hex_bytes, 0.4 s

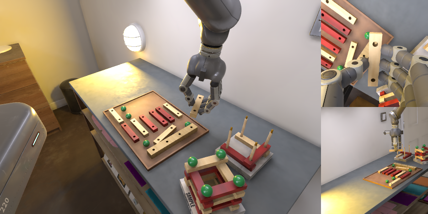R 107 374 515, -11 99 5, 92 12 -37, 17, tips 0 -22 176, 30 19 178, 0 19 178, -30 19 178. Base. Camera 531, -4 60 80, 100 6 0

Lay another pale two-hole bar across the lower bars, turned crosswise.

73EC966C687088DBA6FB8800800800800800800800800800800800800800800800
